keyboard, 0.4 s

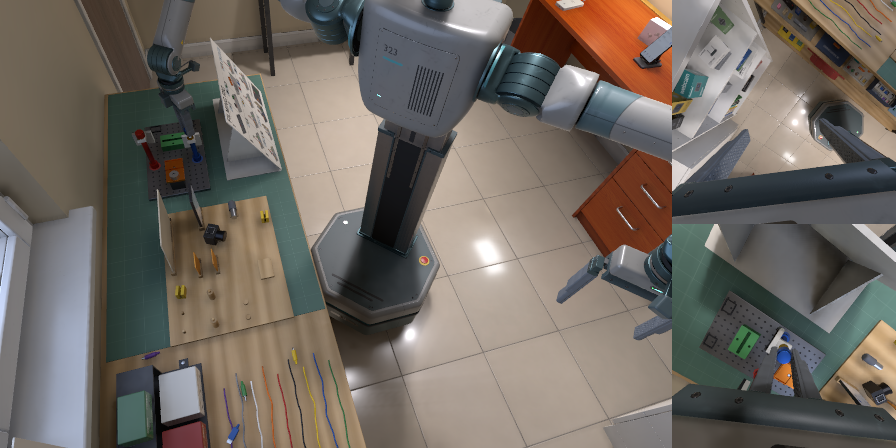R -431 1007 1001, 0 100 0, 66 0 -75, 25. L 519 710 281, 0 100 0, -87 0 48, 128. Base. Camera 1928, 4 84 54, 100 -5 0

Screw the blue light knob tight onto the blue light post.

R> f14 x25
